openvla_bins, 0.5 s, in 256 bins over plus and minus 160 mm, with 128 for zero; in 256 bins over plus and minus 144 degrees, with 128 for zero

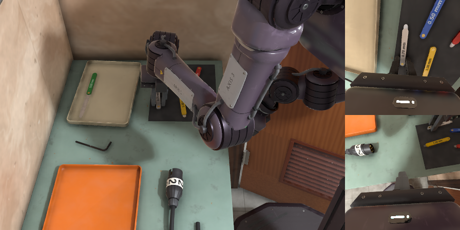R 142 39 1087, -55 51 66, 12 -73 67, 0. L -42 -41 1239, -10 68 73, 99 2 12, 18. Base. Camera 895, -3 -68 -73

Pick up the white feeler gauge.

128 128 128 128 128 128 1 128 128 128 128 128 128 24 128 128 128
